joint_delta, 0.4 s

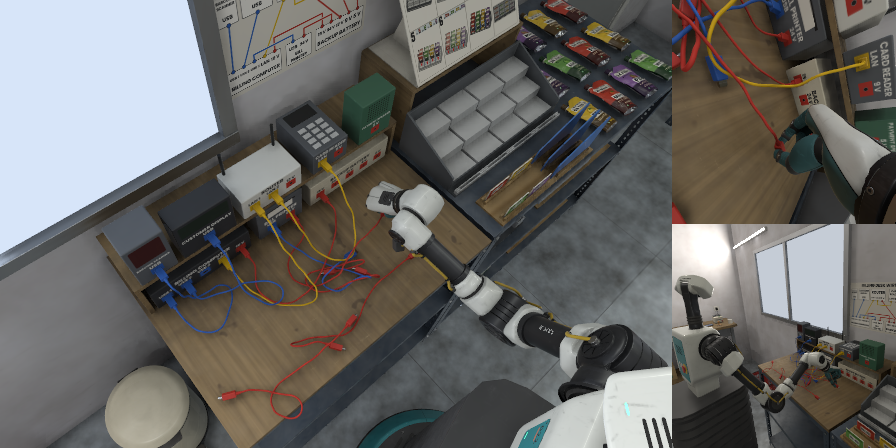R joints 24 21 95 7 -78 -18, 549 -409 873, 2 -40 -92, 98 17 -5, 1, tips 15 35 124, 17 56 125, 6 45 63, -10 41 56, -22 42 51. Torso joints 332. Base. Camera 296 249 1967, 26 -43 -86, -81 -58 5

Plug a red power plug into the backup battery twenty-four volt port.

R509527539576464330499t503525490i504475488m500500500r499501499l500499500 B500500500
